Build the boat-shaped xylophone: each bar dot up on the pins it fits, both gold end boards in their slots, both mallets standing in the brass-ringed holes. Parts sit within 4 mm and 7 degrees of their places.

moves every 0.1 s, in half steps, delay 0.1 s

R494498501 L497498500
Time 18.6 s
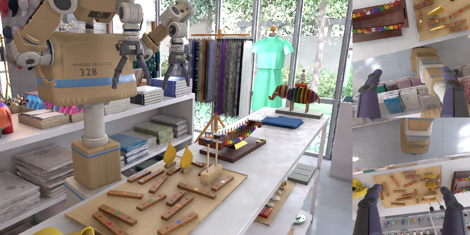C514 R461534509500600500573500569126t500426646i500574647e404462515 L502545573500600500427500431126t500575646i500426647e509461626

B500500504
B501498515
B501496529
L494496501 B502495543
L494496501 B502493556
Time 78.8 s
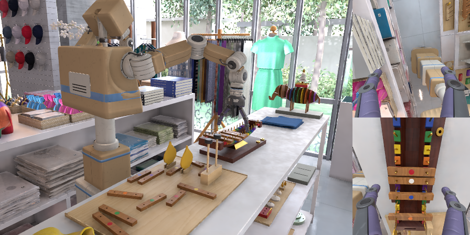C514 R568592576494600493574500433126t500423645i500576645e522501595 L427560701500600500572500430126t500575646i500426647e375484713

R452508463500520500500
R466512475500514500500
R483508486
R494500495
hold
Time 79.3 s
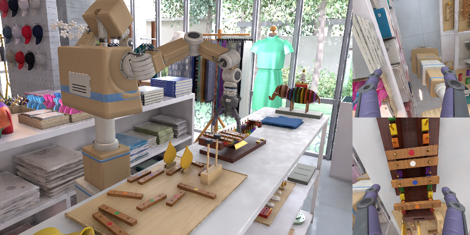C514 R559592570494600495564500424126t500423645i500576646e520500597 L427560701500600500572500430126t500575646i500426647e375485713

hold
R491490482500506500500t500513501i500487501
R485482462500512500500t500515501
R477472437500518500500t500513500i500487500
R471464419500524500500t500508500i500489500
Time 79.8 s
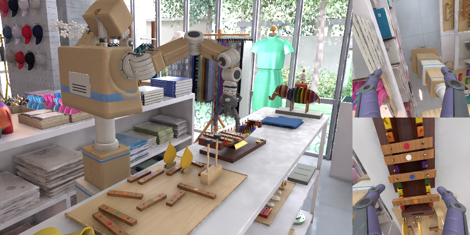C514 R557590564493600495560500420112t500436646i500564647e520499596 L427560701500600500572500430126t500575646i500426647e375485713

R464458405500530500500t500506500i500490500
R458456400499532502500t500505500i500495500e514466449
R455456401499532502500t500505500i500496500
R451456402499534502500t500497500i500495500
R446458406500536500500t500503501i500486500
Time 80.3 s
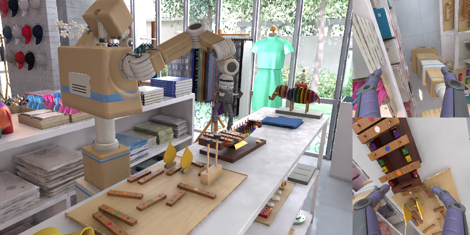C514 R548579540492600497536500407093t500445646i500554647e523491585 L427559701500600500572500430126t500575646i500426647e375485713

R437460407500536500500t500499500i500498500
R428472415499536502500t500509500i500492500
R420482418499540502500t500502499i500507500
R412496427499540502500e507490444
R403504435499538502500
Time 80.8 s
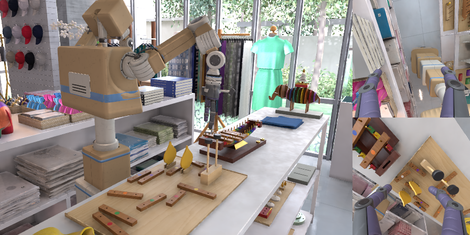C514 R530572517492600500502501400083t500448646i500548647e526485569 L427559701500600500572500430126t500575646i500426647e375485713

R397506446499538502500
R392506455499538502500
R390508464499536502500
R386508471499536502500
R385508475499536502500
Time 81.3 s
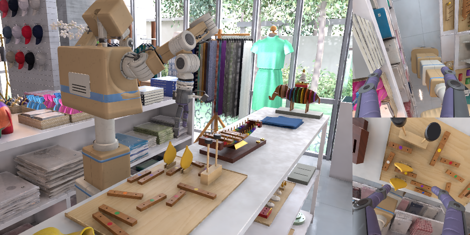C514 R502575505492600503468501405089t500447646i500553647e527484550 L427559701500600500572500430126t500575646i500426647e375485713

R383510478499536502500
R389522484499532502500
R404540488500526500500
R438570493500516500500
R470598496500508503500
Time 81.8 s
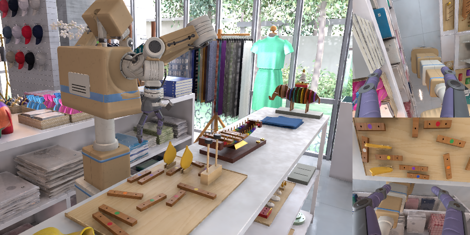C514 R475582500494600505443501418089t500447646i500553647e522489524 L427559701500600500572500430126t500575646i500426647e375485713

R491604498
R500594500
R500574500
R500548500e500536484
R497522500
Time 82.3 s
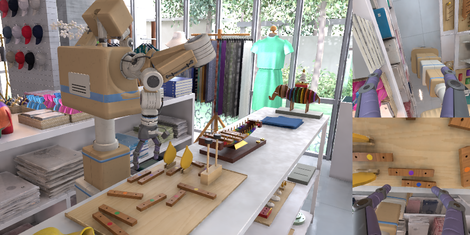C514 R474606500493600506441500419089t500447646i500553647e520505509 L427559701500600500572500430126t500575646i500426647e375485713

R497504500498500499500
hold
hold
R501506498
R503518500
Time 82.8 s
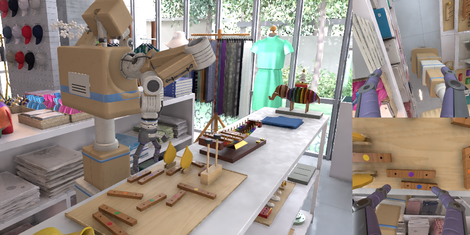C514 R474608500493600505441500419089t500447646i500553647e520507508 L427560701500600500572500430126t500575646i500426647e375485714

R500524500
R497524500
R497520500
R497516500
R498508499
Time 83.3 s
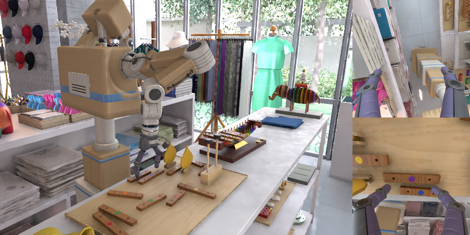C514 R474615500493600505441500419089t500447646i500553647e519511507 L427559701500600500572500430126t500575646i500426647e375485713

hold
R505498494
R510496490
R512496489
R512498489
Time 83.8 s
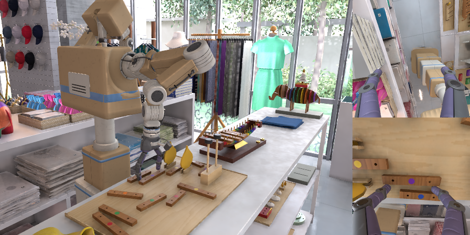C514 R476616499493600505441500419089t500447646i500553647e520511507 L427559701500600500572500430126t500575646i500426647e375485713

hold
R501498498
hold
hold
Rt500499501
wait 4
R497484500t500487499i500512500
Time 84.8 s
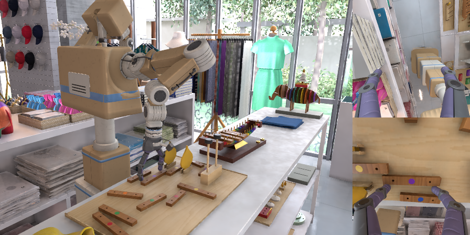C514 R478616498493600505441500419090t500446647i500553647e520509508 L427559701500600500572500430126t500575646i500426647e375485713

R497466500t500474496i500524498
R496442502t500474494i500527495
R497424500t500485496
R497410500t500494498
R500414497t500497499
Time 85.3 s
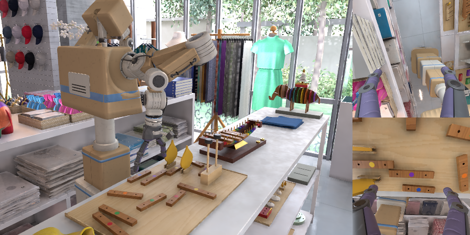C514 R478603498493600505441500419126t500419642i500580643e521503512 L427559701500600500572500430126t500575646i500426647e375485713

R508466491
R514526486t500500499
R513564487t500501501
R506570492t500501501
R500554497
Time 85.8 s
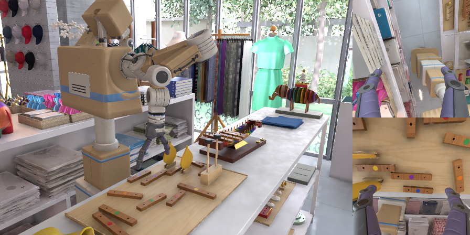C514 R481604495493600505441500419126t500417641i500582642e522501514 L427559700500600500572500430126t500575646i500426647e375485713

R500536500
R499516502
R497504500
hold
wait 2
R497506500
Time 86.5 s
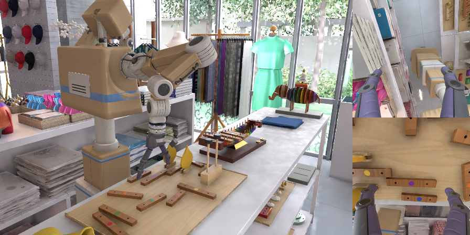C514 R481611495493600505441500419126t500418642i500582642e522506511 L427559701500600500572500430126t500575646i500426647e375485713

R497516500
R497522500
R497524500
R497522497
R498514499
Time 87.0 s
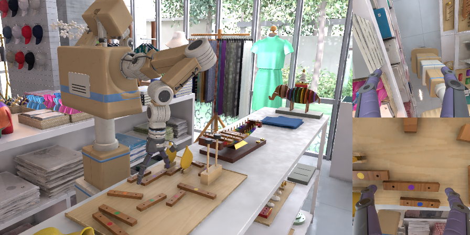C514 R481616495493600505441500419126t500418642i500582642e521509509 L427559701500600500572500430126t500575646i500426647e375485713

R497506500
R497500500
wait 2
Rt500506503i500495503
hold
Ri500495503
